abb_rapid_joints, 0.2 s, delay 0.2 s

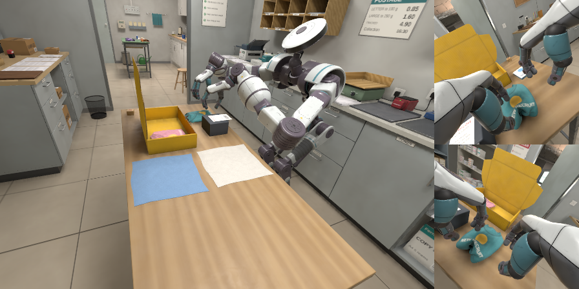R joints 98 60 -48 126 63 -76 48, 696 -191 106, 6 16 -98, 97 22 10, 43, tips 21 27 153, 30 90 155, 6 89 155. L joints 106 30 -62 123 44 -94 70, 685 -57 92, 9 -14 -99, -98 18 -11, 42, tips 21 -27 153, 30 -89 154, 6 -89 154. Torso joints 287. Base. Camera 1143 1017 525, -37 -77 -52, -92 39 7
T_ROB_R: MoveAbsJ [97.6,60.1,-48.4,125.7,62.6,-76.2,48.3], vmax, fine, tool0;
T_ROB_R: g_MoveTo 42.6;
T_ROB_R: Set_thumb [20.8,26.5,153.2];
T_ROB_R: Set_index [30.1,89.5,154.7];
T_ROB_R: Set_middle [5.8,89.4,154.8];
T_ROB_L: MoveAbsJ [105.9,29.5,-62.5,123.3,43.7,-94.0,69.5], vmax, fine, tool0;
T_ROB_L: g_MoveTo 41.8;
T_ROB_L: Set_thumb [21.3,-26.8,153.0];
T_ROB_L: Set_index [29.9,-89.0,154.5];
T_ROB_L: Set_middle [5.8,-89.0,154.2];
Set_torso [287.2];
Set_base [0.0,0.0,0.0];

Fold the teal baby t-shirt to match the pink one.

T_ROB_R: MoveAbsJ [95.8,58.8,-48.6,127.8,61.4,-74.6,49.6], vmax, fine, tool0;
T_ROB_R: Set_thumb [21.0,26.2,153.2];
T_ROB_R: Set_index [30.1,89.1,154.7];
T_ROB_R: Set_middle [5.9,89.2,154.7];
T_ROB_L: MoveAbsJ [103.5,33.7,-59.6,124.2,47.1,-87.9,64.7], vmax, fine, tool0;
T_ROB_L: g_MoveTo 41.9;
T_ROB_L: Set_thumb [21.4,-26.6,153.0];
T_ROB_L: Set_index [29.8,-89.1,154.4];
T_ROB_L: Set_middle [5.8,-89.3,154.3];
Set_base [0.0,0.1,0.0];
